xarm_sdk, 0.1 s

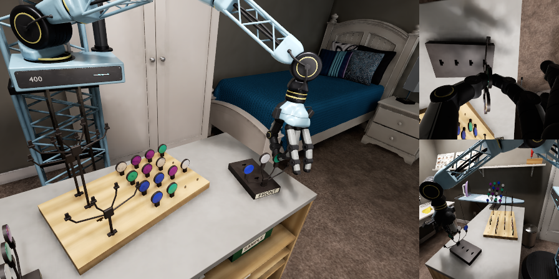R 723 564 153, 10 -15 -98, 99 -11 11, 0, tips 0 -11 174, 30 94 176, 0 10 177, -30 108 170. Base. Camera 1136 -12 573, -70 50 -51, 53 84 9
arm.set_servo_cartesian([722.7, 563.9, 153.3, 173.4, 8.0, 82.8])
arm.set_gripper_position(0)
arm.move_thumb(0.0, -11.4, 174.5)
arm.move_index(30.3, 94.0, 176.0)
arm.move_middle(0.0, 10.5, 177.4)
arm.move_ring(-30.3, 108.1, 170.2)
base.move(0.0, 0.0, 0.0)

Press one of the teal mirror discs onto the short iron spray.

arm.set_servo_cartesian([723.0, 561.3, 156.0, 173.6, 8.1, 82.8])
arm.move_thumb(0.0, 14.3, 160.4)
arm.move_index(30.3, 94.1, 175.9)
arm.move_middle(0.0, -29.9, 151.9)
arm.move_ring(-30.3, 108.3, 170.4)
base.move(-0.1, 0.0, 0.0)
